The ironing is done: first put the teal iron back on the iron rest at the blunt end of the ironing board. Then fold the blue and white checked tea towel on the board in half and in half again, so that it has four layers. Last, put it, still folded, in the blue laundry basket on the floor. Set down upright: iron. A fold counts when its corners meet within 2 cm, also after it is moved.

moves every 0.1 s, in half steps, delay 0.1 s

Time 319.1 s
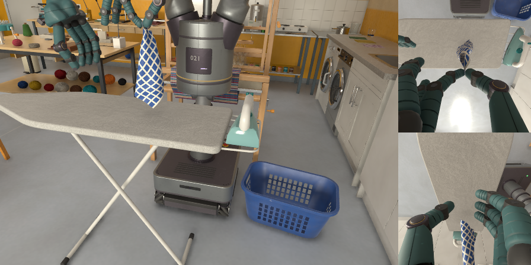C528 R384564526525597494524500597059t500455732i537542735m500543735r463543735e367430632 L451521504500600500597500476000t500516733i537376732m500489736r463376732e549415556

hold
hold
hold
hold
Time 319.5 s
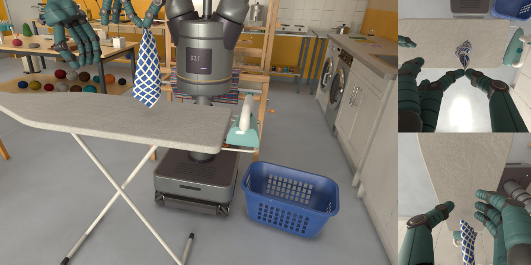C528 R385564525525597494524500597059t500455732i537542735m500543735r463543735e367430632 L451521504500600500597500476000t500516733i537376732m500489736r463376732e549414556

hold
hold
hold
hold
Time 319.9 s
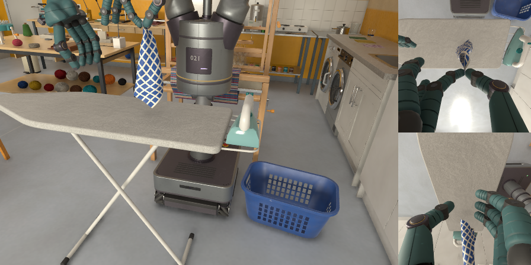C528 R385564525525597494524500597059t500455732i537542735m500543735r463543735e367430632 L451521504500600500597500476000t500516733i537376732m500489736r463376732e549414556

L506498512500492500500
L512500523500484500500
L517502534500476500500
L520502539500472500500e515488508
